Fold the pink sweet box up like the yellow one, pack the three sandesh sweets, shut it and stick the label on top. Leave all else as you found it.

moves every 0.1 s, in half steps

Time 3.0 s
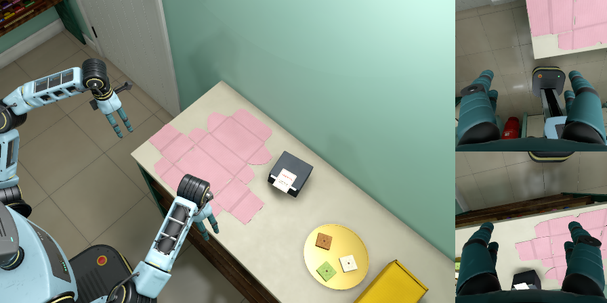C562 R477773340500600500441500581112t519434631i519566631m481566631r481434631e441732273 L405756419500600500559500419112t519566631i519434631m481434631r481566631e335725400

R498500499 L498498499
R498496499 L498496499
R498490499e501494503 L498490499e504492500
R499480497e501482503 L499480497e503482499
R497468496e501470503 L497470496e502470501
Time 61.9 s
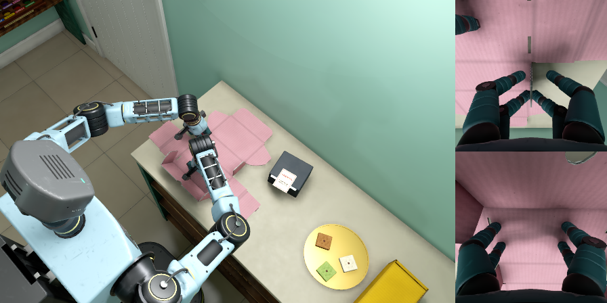C562 R478809391500600500427500569093t519446631i519555631m481554631r481447631e499743319 L472803431512599512429500571033t519532631i519482630m481494630r481507630e391743409

hold
Rr500501501
Ri500491502
hold
hold
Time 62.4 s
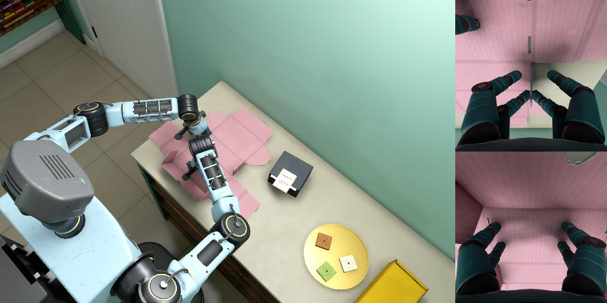C562 R478809391501600500427500569093t519446631i519554631m481554631r481447631e499743318 L472803431512599512429500571039t519533631i519478630m481494630r481507630e391743409

Rr500500501 L492484489
L482470479
L470466466
L465470459
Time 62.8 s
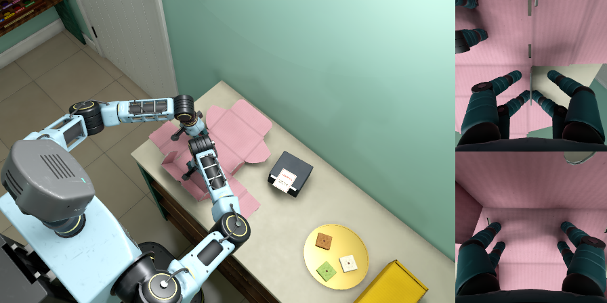C562 R477809391501600500427500568092t519446631i519554631m481553631r481447631e500743318 L469799428512598512429500571039t519533631i519478630m481494630r481507630e388743410

L460478455
R503524495500502500500 L460488452
L460500452
Rm500500501r500499500 L461510453
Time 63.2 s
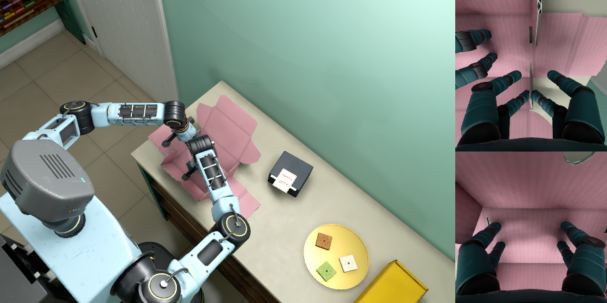C562 R477809391501600500427500568092t519446631i519554631m481553631r481447631e500743318 L462798421513598513429500570039t519533631i519478630m481494630r481507630e380744411

L462522456
L465528459
L476524472
Rm500501500 L489516483
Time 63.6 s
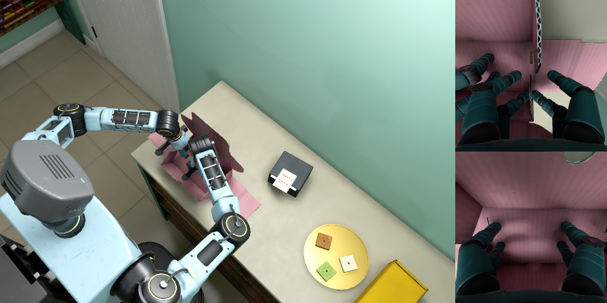C562 R477809391501600501427500568091t519446631i519554631m481553632r481447631e500743318 L457801415513598513429500570039t519533631i519478630m481494630r481507630e374746410

L496506491
Ri500493501
hold
R503516495
R501484494504504497500m500501500
R499446493508506493500
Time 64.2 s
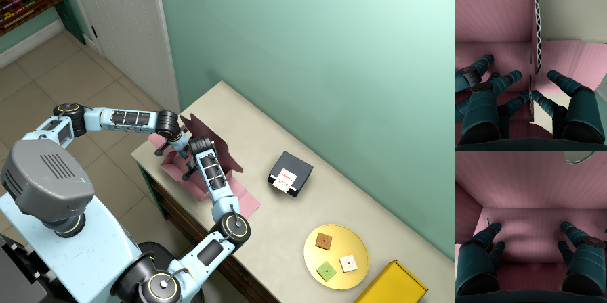C562 R477809390501600500427500568088t518448632i519552631m481554631r481446631e500743318 L457801415513598513429500570039t519533631i519478630m481494630r481507630e374746410

R497412492516504486500
R496400487522504480500t500496500i500503500
R497414480525502474500t500494499i500506499
R499430477527502474500
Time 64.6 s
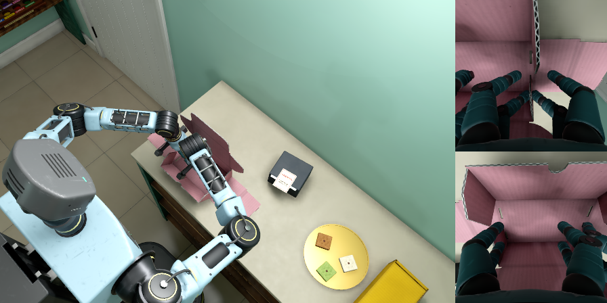C562 R477796390509599510428500570083t518450632i519549632m481554631r481446631e506739314 L457801415513598513429500570039t519533631i519478630m481494630r481506630e373746410

R504448471528500472500
R508462463528500472500
R515476454529500470500i500501500
R520486445528500472500
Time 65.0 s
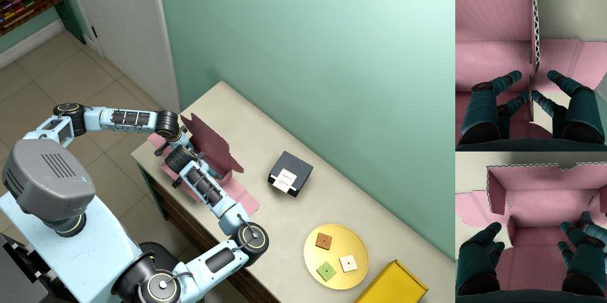C562 R479786384528592529428500570091t518446631i519553631m481554631r481446631e512738309 L457801415513598513429500571039t519533631i519478630m481494630r481506630e373746410

R525494439528500472500
R525502439527500474500e529498448
R518522453521500477500
R512542472515500485500
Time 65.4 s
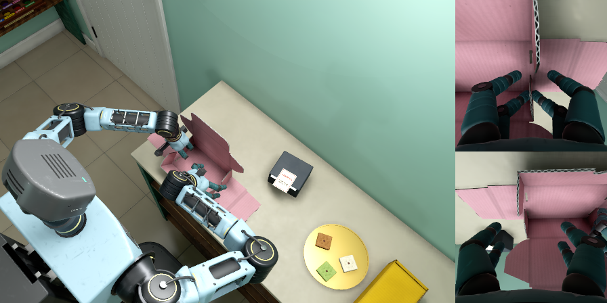C562 R483786374541580543428500570091t518446631i519554631m481554631r481446631e517738300 L457801414513598513429500570039t519533631i519478630m481494630r481507630e373746410

R507556486510500489500
R505556491508502493500
R503540495505500494500
hold
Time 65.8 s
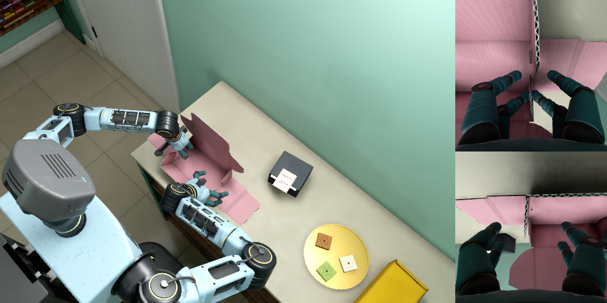C562 R484795373546575547428500570091t518446631i519554631m481554631r481446631e516742297 L457801414513598513429500570039t519533631i519478630m481494630r481506630e373746410

hold
R499500497
R499500497
Rt500508500i500494500
Rt500523501i500486502
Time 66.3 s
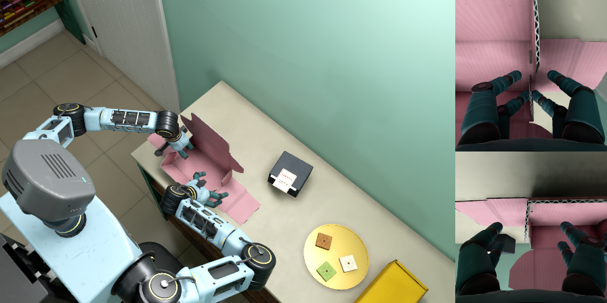C562 R484796373546575548428500569084t518451632i519551631m481554631r481446631e516742297 L457801414513598513429500570039t519533631i519478630m481494630r481506630e373746410

Rt500522501i500486501
Rt500523499i500486501
Rt500520497i500486500
Rt500519497i500486499
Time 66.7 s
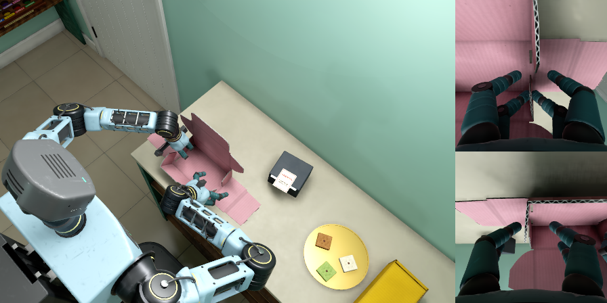C562 R484796373546575548428500570037t518481631i519534633m481554631r481446631e516742297 L457801414513598513429500570039t519533631i519478630m481494630r481506630e373746410

Rt500517497i500486499
Rt500515496i500487498
Rt500515495i500487497
Rt500515494i500487497
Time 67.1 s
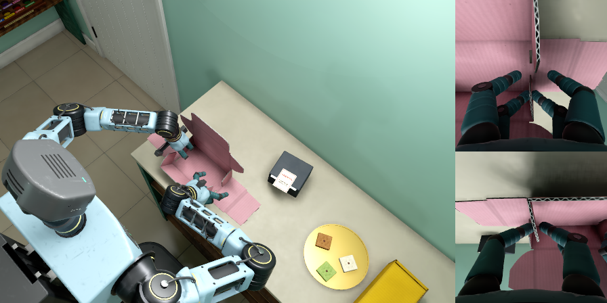C562 R484796373546575548428500569006t518498627i519520631m481554631r481446631e516742297 L457801414513598513429500570039t519533631i519478630m481494630r481506630e373746410

Rt500515494i500487496
Rt500514493i500487496
Rt500515491
Rt500515489i500487495
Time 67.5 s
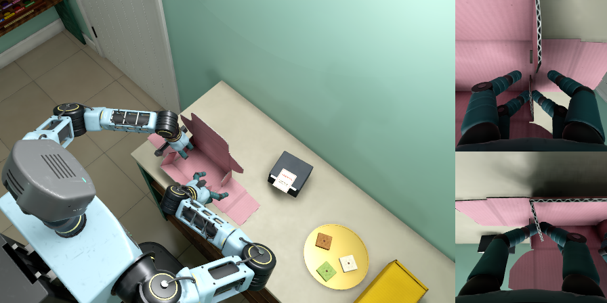C562 R484796373546575548428500569000t518505625i519519631m481554631r481446631e516742297 L457801414513598513429500570039t519533631i519478630m481494630r481507630e373746410

Rt501514488
Rt501511489
R504500500498502504500t501509491
R516500499494502508500
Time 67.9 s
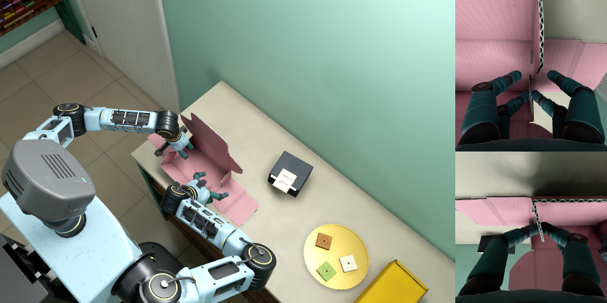C562 R484796373546575547428500569000t519506624i519520630m481554631r481446631e516742297 L457801414513598513429500570039t519533631i519478630m481494630r481507630e373746410

R527504500485502515500
R532506508478500520500
R530510516474500525500
R527514521470500527500
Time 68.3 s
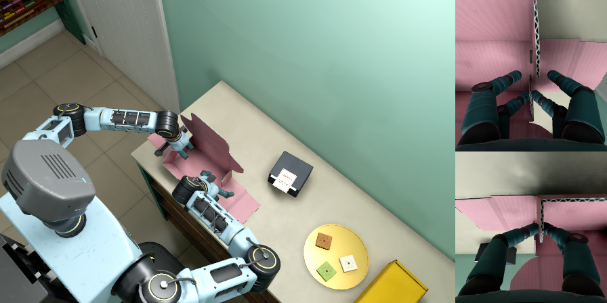C562 R490797374535586536428500570000t519506623i519519630m481554631r481446631e518739295 L457801414513598513429500570039t519533631i519478630m481494630r481506630e373746410

R524516524469502529500
R522520523469500529500 L500504500
R520522522472500528500 L502502501
R521526520472500528500 L504500502
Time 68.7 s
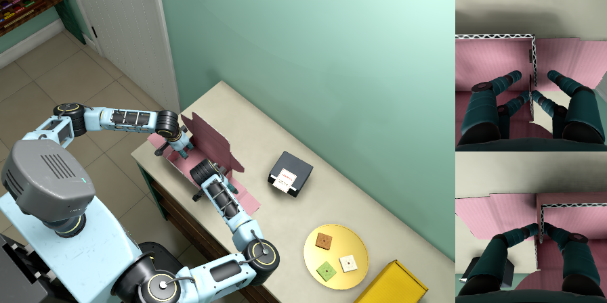C562 R493801378519596519428500570000t519506623i519519630m481554631r481446631e517738299 L457801415513598513429500570039t519533631i519478630m481494630r481507630e374746410

R516524517475502526500 L504500502
R510516512485502517500
hold
hold
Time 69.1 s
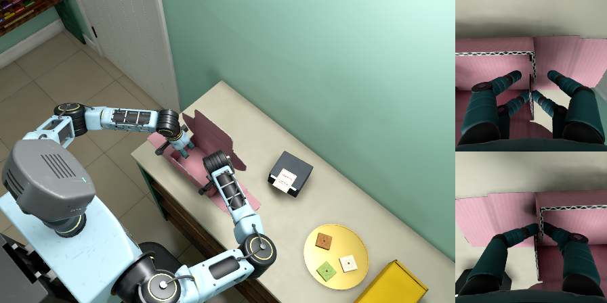C562 R495803379509599510428499570000t519506623i519520630m481554631r481446631e515738303 L458800415512598513429500570039t519533631i519478630m481494630r481507630e374746410

hold
R499500497502500496500e504492502
R497498496503500495500e504492500
R497496496
